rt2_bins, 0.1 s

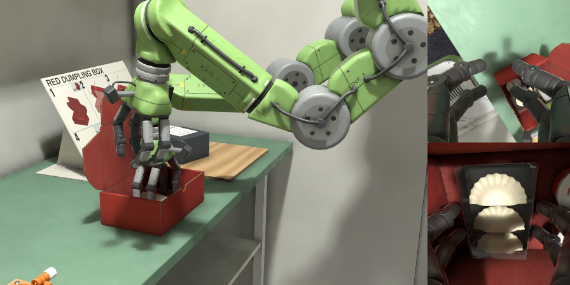R 510 42 27, 0 -7 -100, 1 100 -7, 91, tips 18 -54 147, 18 53 147, -18 53 147, -18 -53 147. L 435 257 196, 24 -2 -97, 87 -43 22, 30, tips 18 23 146, 18 -23 146, -18 -23 146, -18 23 147. Base. Camera -69 1089 489, 37 -89 -27, -92 -39 1

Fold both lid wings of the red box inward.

0 128 128 128 128 128 128 70 128 128 128 128 128 128 128 128 128 128 128 128 135 136 129 116 139 142 194 128 128 128 128 128 128 128 128 128 128 128 128 128 128 128
